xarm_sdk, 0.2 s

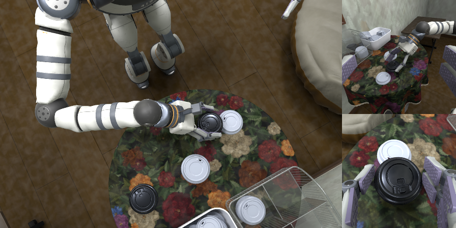R 497 -1 766, 37 68 -63, 92 -38 12, 75. L 331 190 1013, 52 -83 -23, -85 -52 -4, 120. Camera 578 -171 1663, -18 8 -98, 48 88 -1
right.set_servo_cartesian([497.1, -0.9, 765.6, 168.9, -49.7, 76.1])
right.set_gripper_position(528)
left.set_servo_cartesian([331.1, 190.0, 1013.2, -169.2, -76.7, -69.2])
left.set_gripper_position(850)

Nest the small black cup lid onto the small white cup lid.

right.set_servo_cartesian([501.8, 14.3, 761.9, 168.8, -50.2, 78.1])
right.set_gripper_position(524)
left.set_servo_cartesian([330.9, 189.9, 1013.2, -169.1, -76.8, -69.3])
